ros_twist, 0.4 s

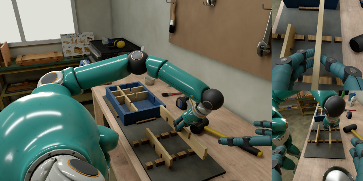R 461 -241 306, -17 87 -46, 99 13 -11, 126, tips 0 -75 146, 12 74 147, -12 74 147. L 492 63 123, -5 57 -82, 100 2 -5, 5, tips 0 11 144, 12 -11 146, -12 -11 146. Base. Camera 45 -535 637, 34 84 -43, 92 -38 -1

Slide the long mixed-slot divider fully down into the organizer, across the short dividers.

right_twist: {linear: {x: 0.000, y: 0.000, z: 0.000}, angular: {x: 0.00, y: 0.00, z: 0.00}}
right_gripper: {position: 0.126}
right_thumb: {thumb_x: 0.000, thumb_y: 0.000, thumb_z: 0.000}
right_index: {index_x: 0.000, index_y: 0.000, index_z: 0.000}
right_middle: {middle_x: 0.000, middle_y: 0.000, middle_z: 0.000}
left_twist: {linear: {x: -0.012, y: 0.197, z: 0.080}, angular: {x: 0.00, y: -0.01, z: 0.02}}
left_gripper: {position: 0.000}
left_thumb: {thumb_x: 0.000, thumb_y: 0.000, thumb_z: 0.000}
left_index: {index_x: 0.000, index_y: 0.000, index_z: 0.000}
left_middle: {middle_x: 0.000, middle_y: 0.000, middle_z: 0.000}
cmd_vel: {linear: {x: 0.000, y: 0.000}, angular: {z: 0.000}}
